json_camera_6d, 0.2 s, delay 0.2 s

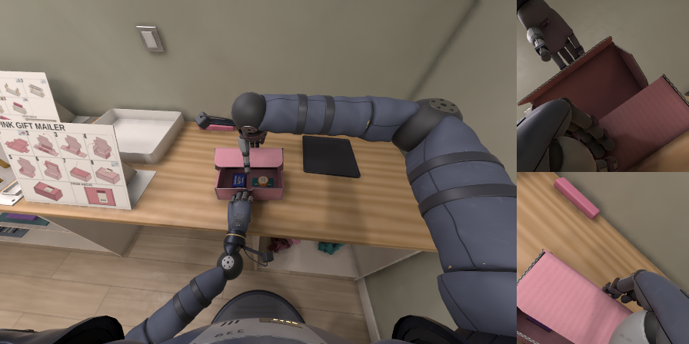R -32 -46 541, -1 72 70, 0 -70 72, 96, tips 15 -12 123, 21 104 125, 4 106 125, -13 107 121, -28 104 102. L -31 101 625, 12 -28 95, -8 95 29, 7, tips 15 -36 125, 21 -57 126, 4 -57 125, -13 -58 121, -28 -60 110. Base. Head 0 49. Camera 1371, 0 -66 -75
{"right": {"position": [-0.032, -0.046, 0.541], "rotation": [-1.000, -0.002, -0.005, -0.002, -0.696, 0.718], "gripper": 0.096, "thumb": [0.015, -0.012, 0.123], "index": [0.021, 0.104, 0.125], "middle": [0.004, 0.106, 0.125], "ring": [-0.013, 0.107, 0.121], "little": [-0.028, 0.104, 0.102]}, "left": {"position": [-0.031, 0.101, 0.625], "rotation": [0.990, 0.107, -0.094, -0.076, 0.953, 0.292], "gripper": 0.007, "thumb": [0.015, -0.036, 0.125], "index": [0.021, -0.057, 0.126], "middle": [0.004, -0.057, 0.125], "ring": [-0.013, -0.058, 0.121], "little": [-0.028, -0.060, 0.110]}, "base": [0.000, 0.000, 0.000], "head": [-0.001, 0.849]}

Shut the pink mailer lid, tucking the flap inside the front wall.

{"right": {"position": [-0.032, -0.038, 0.543], "rotation": [-1.000, -0.001, -0.006, -0.004, -0.703, 0.711], "gripper": 0.096, "thumb": [0.015, -0.012, 0.123], "index": [0.021, 0.107, 0.124], "middle": [0.004, 0.105, 0.125], "ring": [-0.013, 0.107, 0.121], "little": [-0.028, 0.103, 0.103]}, "left": {"position": [-0.031, 0.101, 0.626], "rotation": [0.990, 0.107, -0.094, -0.075, 0.954, 0.292], "gripper": 0.007, "thumb": [0.015, -0.036, 0.125], "index": [0.021, -0.057, 0.126], "middle": [0.003, -0.058, 0.126], "ring": [-0.013, -0.059, 0.121], "little": [-0.028, -0.060, 0.110]}, "base": [0.000, 0.000, 0.000], "head": [-0.002, 0.849]}
